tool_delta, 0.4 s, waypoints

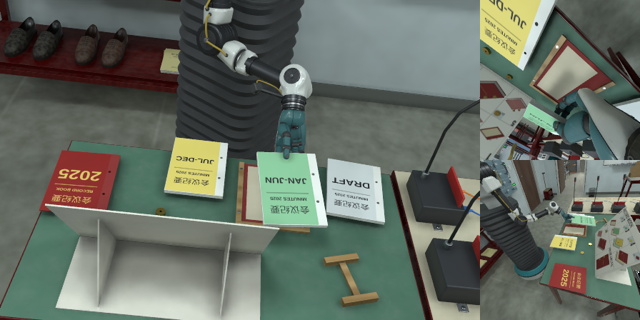R 209 867 1006, -3 -1 -100, 1 100 -1, 4, tips 15 39 122, 24 58 123, 5 59 123, -10 43 56, -22 42 51. Base. Camera 991, 7 66 75, 99 -11 0

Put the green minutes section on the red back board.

R501499500501500500496t503535479i498488495m500487494r500500500l500500500 B452557460
